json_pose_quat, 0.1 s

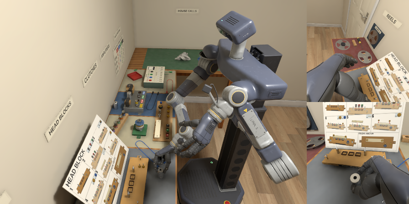R 426 267 52, 17 62 -76, 96 -27 0, 12, tips 15 28 124, 15 66 125, 7 44 66, -10 41 58, -21 40 53. L 376 395 418, 67 -37 -65, -28 -93 24, 96, tips 15 12 123, 21 -106 124, 4 -106 125, -13 -107 122, -28 -104 102. Base. Camera 514 922 972, -7 -80 -59, -100 9 -1
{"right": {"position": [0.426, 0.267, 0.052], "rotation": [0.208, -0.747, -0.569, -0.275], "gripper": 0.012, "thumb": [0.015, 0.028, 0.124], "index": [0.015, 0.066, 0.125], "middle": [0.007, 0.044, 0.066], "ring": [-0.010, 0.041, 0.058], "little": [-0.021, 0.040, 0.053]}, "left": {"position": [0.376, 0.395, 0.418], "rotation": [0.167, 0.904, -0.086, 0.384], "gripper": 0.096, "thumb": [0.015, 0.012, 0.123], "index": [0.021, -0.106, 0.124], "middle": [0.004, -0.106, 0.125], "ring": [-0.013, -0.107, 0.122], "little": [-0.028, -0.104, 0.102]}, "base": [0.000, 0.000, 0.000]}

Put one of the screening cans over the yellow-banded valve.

{"right": {"position": [0.427, 0.254, 0.070], "rotation": [0.206, -0.752, -0.562, -0.277], "gripper": 0.000, "thumb": [0.016, 0.043, 0.120], "index": [0.017, 0.052, 0.121], "middle": [0.007, 0.044, 0.064], "ring": [-0.010, 0.041, 0.057], "little": [-0.021, 0.041, 0.052]}, "left": {"rotation": [0.166, 0.904, -0.086, 0.384]}}
